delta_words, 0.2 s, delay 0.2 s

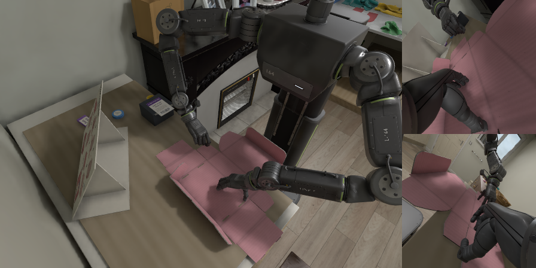R 20 776 665, 12 98 -14, 62 -19 -76, 25, tips 13 13 90, 13 65 91, 5 37 62, -8 34 56, -18 33 50. L 133 803 453, -12 98 -14, 82 2 -57, 81, tips 13 10 102, 18 -89 104, 3 -90 105, -10 -90 103, -24 -88 86. Base. Camera 824, 1 73 68, 100 -2 0

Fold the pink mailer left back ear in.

R right 1 down 23 away 3 tipleft 1 open 1t500500500i500500500m500500501r499500500l500500500 L right 1 down 7 away 1 tipaway 0t503497501i501500500m501499501r500500500l500500500 B500500500
